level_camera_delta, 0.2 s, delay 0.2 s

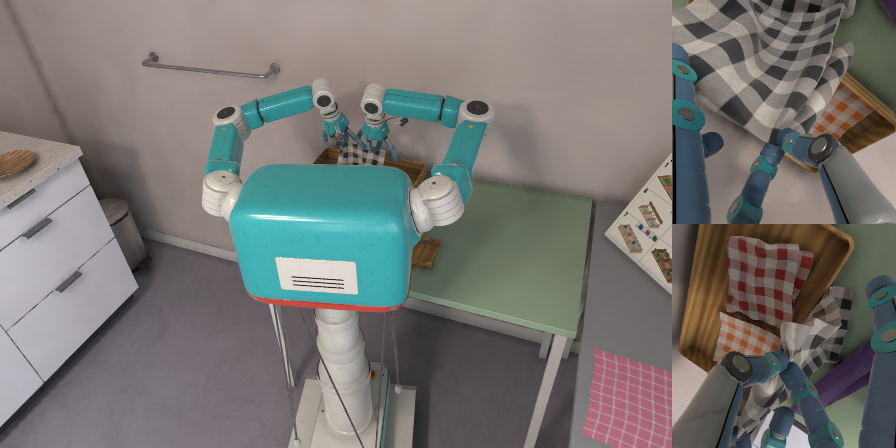R 57 852 1441, 2 94 33, -67 26 -70, 0, tips 0 -5 123, 75 0 122, 0 5 121, -76 0 122. L -49 851 1484, 22 95 23, -52 32 -79, 0, tips 0 2 123, 83 0 119, 0 -7 125, -75 0 122. Base. Camera 1095, -6 62 78, 100 9 0

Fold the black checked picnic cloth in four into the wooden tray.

R501504532505500497500t500519487i500500500m500476482r500500500 L501504532505500498500t500479484i502500498m500531474r500500500 B500500500
